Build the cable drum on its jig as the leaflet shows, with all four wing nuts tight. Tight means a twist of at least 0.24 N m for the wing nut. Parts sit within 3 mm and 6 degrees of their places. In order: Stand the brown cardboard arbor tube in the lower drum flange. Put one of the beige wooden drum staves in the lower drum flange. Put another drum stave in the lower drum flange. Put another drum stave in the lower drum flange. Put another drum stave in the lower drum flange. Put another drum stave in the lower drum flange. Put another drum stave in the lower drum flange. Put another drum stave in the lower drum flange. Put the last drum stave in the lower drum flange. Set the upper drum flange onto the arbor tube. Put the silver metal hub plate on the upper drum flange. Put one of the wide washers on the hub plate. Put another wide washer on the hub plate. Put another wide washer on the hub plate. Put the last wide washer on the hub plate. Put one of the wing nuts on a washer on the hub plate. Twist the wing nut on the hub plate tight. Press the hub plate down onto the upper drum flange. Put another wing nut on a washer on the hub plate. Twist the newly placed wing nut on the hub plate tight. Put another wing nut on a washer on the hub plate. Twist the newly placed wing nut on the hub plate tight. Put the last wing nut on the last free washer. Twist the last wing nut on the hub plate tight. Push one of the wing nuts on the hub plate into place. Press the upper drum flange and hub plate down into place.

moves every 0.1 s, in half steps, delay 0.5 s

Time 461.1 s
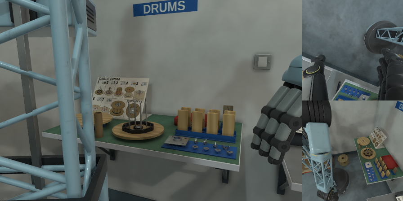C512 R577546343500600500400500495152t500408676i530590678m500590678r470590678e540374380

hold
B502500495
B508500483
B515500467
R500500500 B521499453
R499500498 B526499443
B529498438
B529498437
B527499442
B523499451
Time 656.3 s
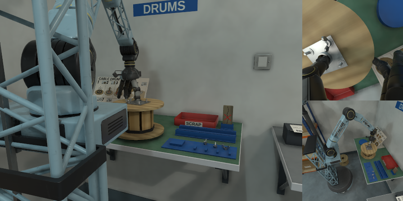C512 R473564551503600494450506586116t500427677i530614666m500566678r470614666e451421468

hold
Ri500499500r500498501
Rr500499500
R500500500500498500500i500499500r500499500
Ri500496502r500498501
R499498498499498498500i500495502r500497501
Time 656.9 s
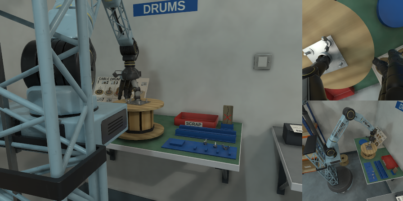C512 R473564551503600495450506586116t500427676i530605672m500566678r470605672e451421468

R499498498499496498500
R497498497i500496502r500497501
R497498497499494498500i500496502r500496501
hold
R497498497498494501500
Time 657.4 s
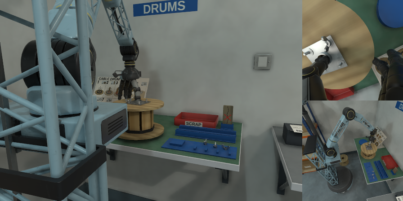C512 R473564551503600495449506586116t500427676i530602673m500566678r470600674e452421468

hold
hold
hold
R496498498499492498500
R493498495499488498500
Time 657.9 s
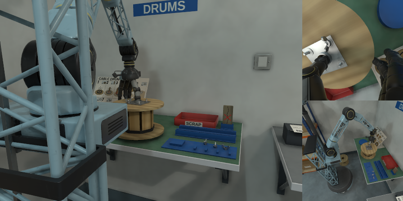C512 R472564551504600496448506585116t500427676i530596676m500566678r470595676e451420467

R492498494499484498500
R491498492498482501500
R491498492498482501500
R492498491497482500500
R494498492499484498500
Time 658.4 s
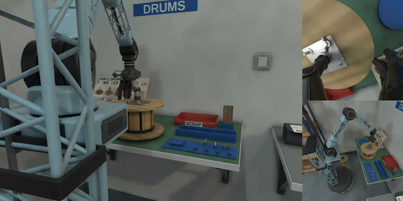C512 R472564550503600495447506585116t500427676i530595676m500566678r470594676e451420467

R495498494500488500500
hold
R499498496497494500500
hold
hold
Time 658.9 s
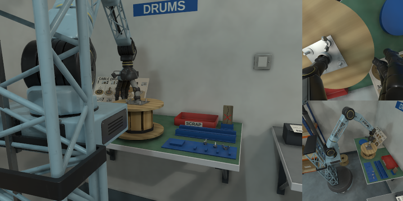C512 R470564549504600496438506578116t500427676i530595676m500566678r470594676e451419466

R500498497t500518501m500471499
Rt500506501m500490501
Rt500499500m500500501
Rm500500501
Rt500499500m500499500
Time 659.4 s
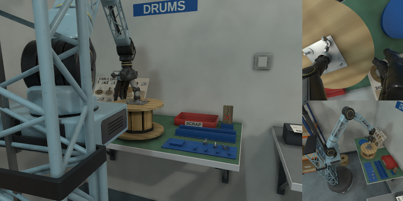C512 R470564549504600496435506576116t500427676i530595676m500566678r470594676e451419466

Rt500499500m500499500
Rt500496501i500504498m500502500r500504498
Rt500491500i500512494m500508500r500513494
Ri500518489m500511500r500516491
Ri500518489m500507500r500520488
R502496499i500516489m500502500r500517488
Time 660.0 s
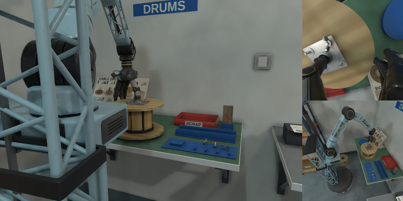C512 R470564549504600496434506575121t500425676i530595676m500569678r470594676e452419466

R502478499i500511491r500513491
R502456499t500497499i500506494r500507494
R502446499t500497499i500504496
R500452500t500497499i500505496r500502499
R500474500t500501500
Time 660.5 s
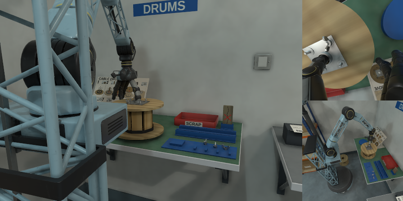C512 R469564549504600495434506575138t500418677i530612667m500579678r470611667e451419466

Rt500502500i500505496
R500500500t500503500i500502498
Rt500503500
R503498497t500501500m500499500
R520496489501498502500t500504500m500496500
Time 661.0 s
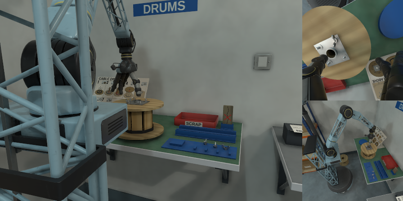C512 R470553548504600496434506575140t500415676i530622660m500579678r470624657e451415461

R541492477501496502500t500507500m500492500
R570492459501494502500t500510500m500490500e525482474
R591496447503492503500t500509500m500489500
R604500438503492503500t500507500m500489500
R609500434503492503500t500506500m500489500
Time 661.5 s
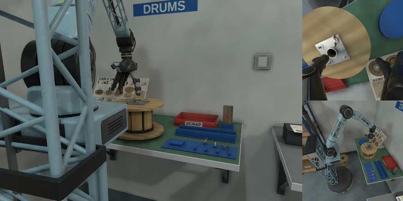C512 R470552548504600495434506575137t500419676i530623659m500579678r470625657e451414460

R607498436503492503500t500506500m500489500
R607498436501492502500t500507500m500489500
R610500436501492502500t500509500m500489500
R609500434501492502500t500509500m500489500
R609502434503492503500t500509500m500489500
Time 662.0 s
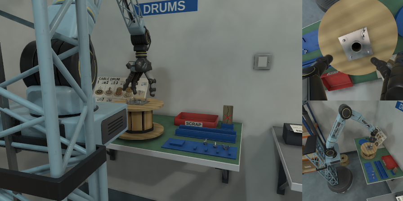C512 R493551535502600498429503570109t500430676i530622659m500563678r470625657e461410453

R607506436503492503500t500509500m500488500e551502477
R607520438503490503500t500509500m500488500e554510487
R601538441501490502500t500509500m500488500
R592560445501492502500t500510500m500489500
R582578451503490503500t500511500m500489500
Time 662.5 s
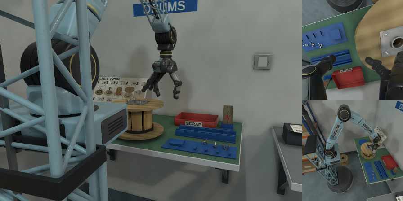C512 R519551519500600500424500564085t500440676i530622659m500547678r470625657e475407443

R570594459503490503500t500511500m500489500
R561602464503492500500t500512500m500494500
R552602468503492500500t500512499m500496499
R544596472503494500500t500512499
R530576480501496502500t500512500
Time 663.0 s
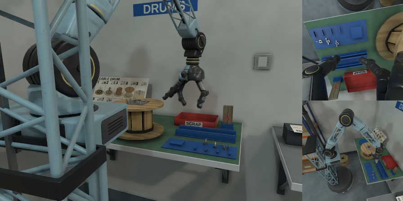C512 R547559503497600502418497557054t500452676i530622659m500530678r470625657e492411440

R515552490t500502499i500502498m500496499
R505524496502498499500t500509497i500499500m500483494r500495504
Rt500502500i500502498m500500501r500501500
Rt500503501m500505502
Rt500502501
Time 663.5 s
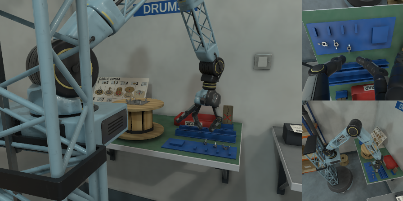C512 R564588492494600503414493550026t500470676i530622659m500520678r470624657e515426444

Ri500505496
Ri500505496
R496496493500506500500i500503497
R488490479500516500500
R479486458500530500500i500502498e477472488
